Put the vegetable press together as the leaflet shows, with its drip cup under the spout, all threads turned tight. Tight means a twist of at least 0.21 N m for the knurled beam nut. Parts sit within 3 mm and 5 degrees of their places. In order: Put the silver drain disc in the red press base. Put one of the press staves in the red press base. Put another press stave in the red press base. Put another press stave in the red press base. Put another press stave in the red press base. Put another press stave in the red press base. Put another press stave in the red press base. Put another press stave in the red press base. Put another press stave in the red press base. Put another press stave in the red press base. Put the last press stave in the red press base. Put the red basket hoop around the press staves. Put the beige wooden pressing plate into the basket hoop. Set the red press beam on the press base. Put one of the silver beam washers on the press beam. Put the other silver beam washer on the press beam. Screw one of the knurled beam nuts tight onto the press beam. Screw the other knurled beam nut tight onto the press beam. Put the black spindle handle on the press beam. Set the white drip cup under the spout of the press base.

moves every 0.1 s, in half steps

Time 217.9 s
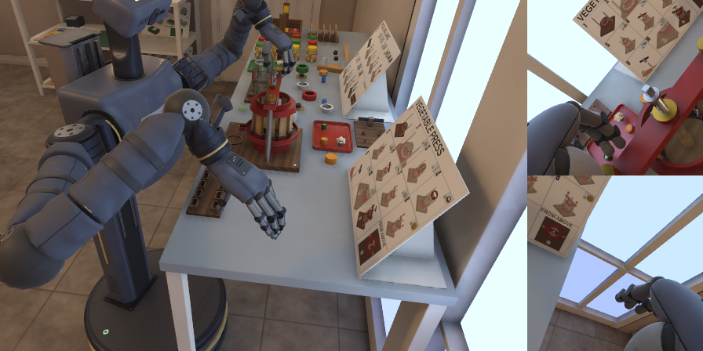C537 R499625382500600500593500462096t515488623i521606624m504606625r487607622l472604602e421613345 L517617542500600500411500546033t515477624i524430625m506429625r490460566l479461559e476624608

L542500564e484528504
L511502562t498499500
L479502529t496495500
L460500474t499498500
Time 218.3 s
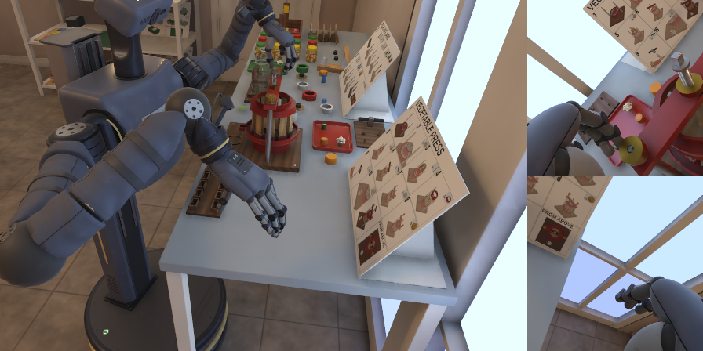C537 R499625383500600500593500462096t515488623i521606624m504606625r487607622l472604602e421613345 L518617551500600499411500545033t515477624i524428626m506430625r490460566l479461559e473630609

L459498434
L485498437
L517498470
L539500524t500501500
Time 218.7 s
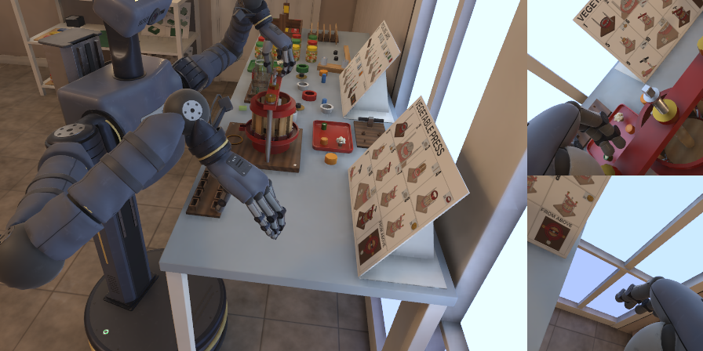C537 R499625382500600500593500462096t515488623i521606624m504606625r487607622l472604602e421613345 L517617542500600501411500546032t515477624i524430625m506429625r490460566l479461559e477624608

L542502564
L511502562
L478500531t496495499e487526502
L459498476t499498500e507502498
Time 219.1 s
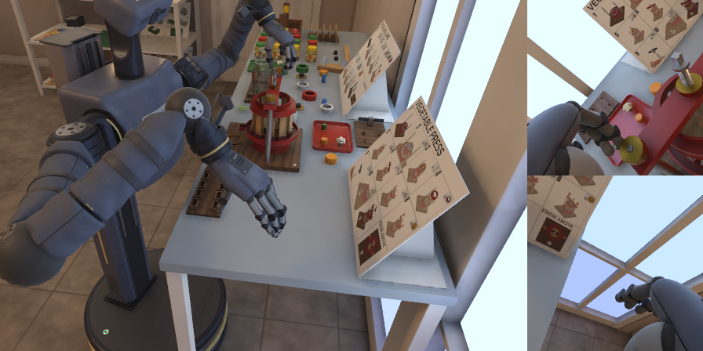C537 R499625383500600500593500462096t515488623i521606624m504606625r487607622l472604602e421613345 L518617552500600499411500545034t514477624i524427626m506430625r490460566l479461559e473629609

L459498434t500499500
L486500435
L518500468
L539500524
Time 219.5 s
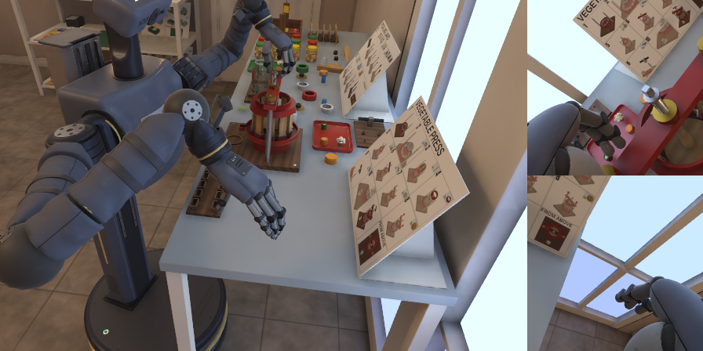C537 R499625382500600500593500462096t515488623i521606624m504606625r487607622l472604602e421613345 L517617542500600501411500546032t515477624i524430625m506429625r490460566l479461559e477624608

L541500566
L511502562t498499500
L479502529t496496499
L460498474t499499500
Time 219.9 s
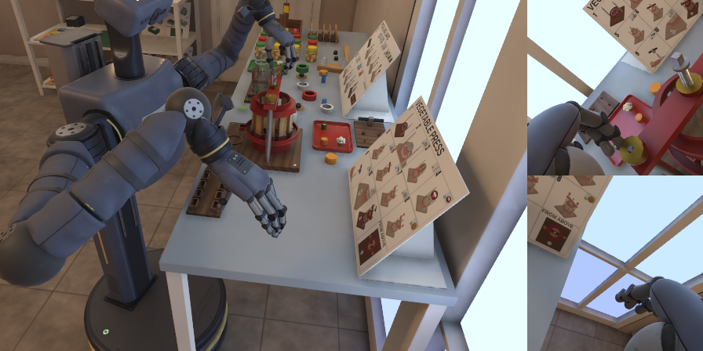C537 R499625383500600500593500462096t515488623i521606624m504606625r487607622l472604602e421613345 L518617551500600499411500545034t515477624i524428626m506430625r490460566l479461559e472629609

L459498434
L485500437
L518500468
L539500524
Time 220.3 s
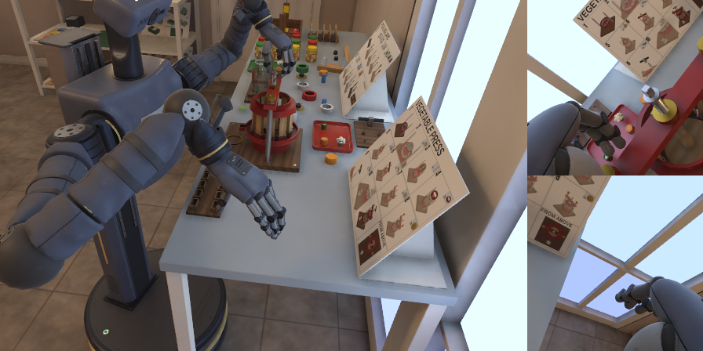C537 R499625382500600500593500462096t515488623i521606624m504606625r487607622l472604602e421613345 L517617542500600500411500546033t514477624i524430625m506429625r490460566l479461559e476624608

L541500566e482528505
L511500562e484536504
L481502530e487524502
L459500476e500498500
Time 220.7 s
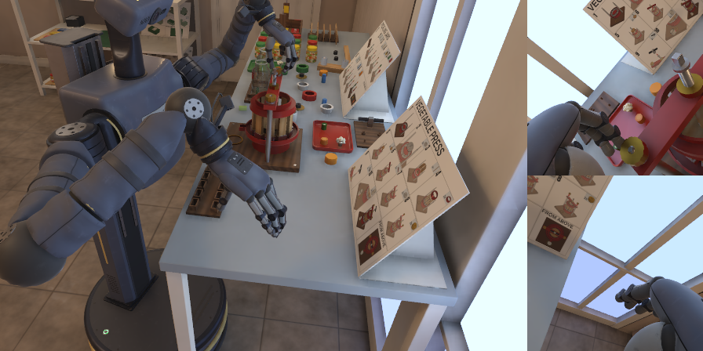C537 R499625383500600500593500462096t515488623i521606624m504606625r487607622l472604602e421613345 L518617551500600499411500546034t515478624i524428625m506430625r490460566l479461559e473630609

L458498436e518474497
L485498437
L518500468
L539500522
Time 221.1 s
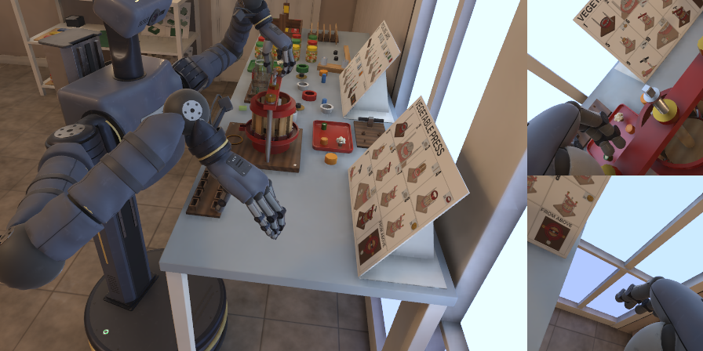C537 R499625382500600500593500462096t515488623i521606624m504606625r487607622l472604602e421613345 L517617542500600500411500546033t515478624i524430625m506429625r490460566l479461559e477624608

L542502564
L511500562
L479500529t497495499
L457500475t500499500
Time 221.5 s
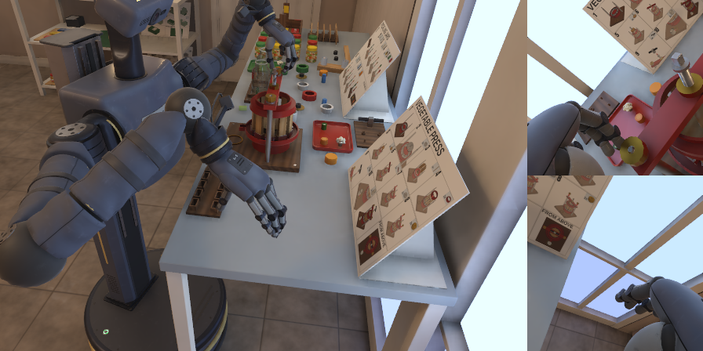C537 R499625383500600500593500462096t515488623i521606624m504606625r487607622l472604602e421613345 L518617551500600499411500546033t514477624i524428626m506430625r490460566l479461559e472629609

L459498434
L487500438
L518500468
L539500524
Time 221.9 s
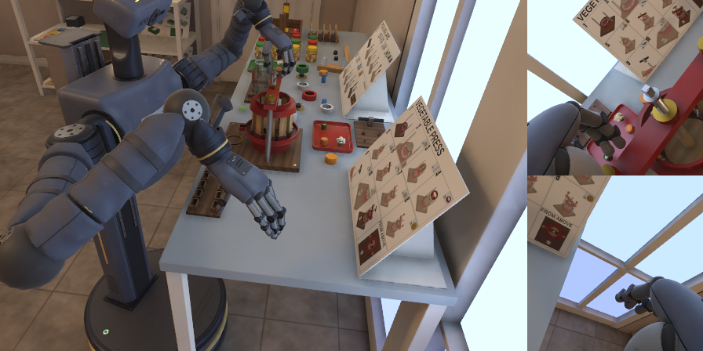C537 R499625382500600500593500462096t515488623i521606624m504606625r487607622l472604602e421613345 L517617542500600500411500546033t515477625i524430625m506429625r490460566l479461559e476624608

L540500562e484528504
L510500538
L481500494t497495499
L476500481
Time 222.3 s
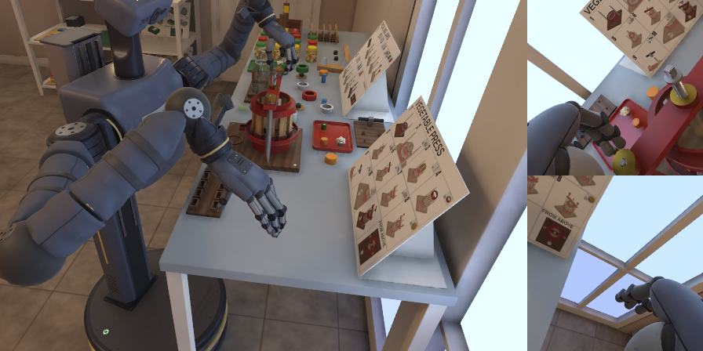C537 R499625383500600500593500462096t515488623i521606624m504606625r487607622l472604602e421613345 L518617547500600500411500546033t515477624i524430625m506430625r490460566l479461559e474627608

Lt500499500
L498500499
L501502502500500500500
Lt500496500i500504500m500504500
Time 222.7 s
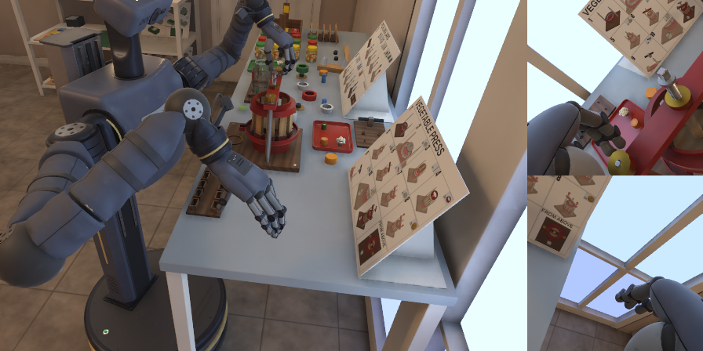C537 R499625383500600500593500462096t515488623i521606624m504606625r487607622l472604602e421613345 L518617547500600500411500546032t515477625i524430625m506430625r490460566l479461559e475627608

L500504500t500495500i500505500
L500506500t500495500i500505500m500504500
Lt500500499i500505500m500504500
Li500505500m500504500
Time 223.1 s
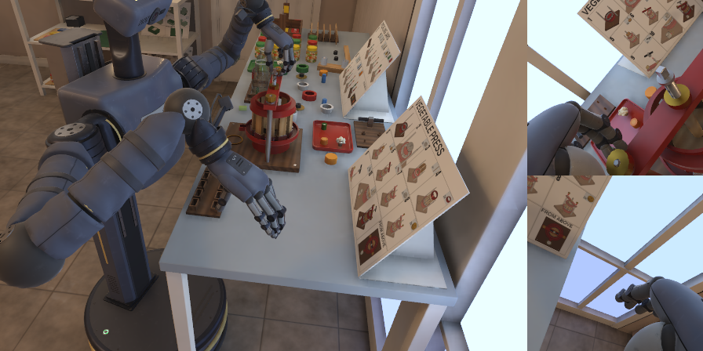C537 R499625382500600500593500462096t515488623i521606624m504606625r487607622l472604602e421613345 L518618547500600500411500546025t515475624i524435626m506435625r490460566l479461559e474628608

L500502500t500501500i499500500m500502500
Lt501488498i499504499m500503499r500500499
Lt502477494i498508497m500507497r500500497l500500498
L499500502500504500500t503470490i498513495m500511495l501500497
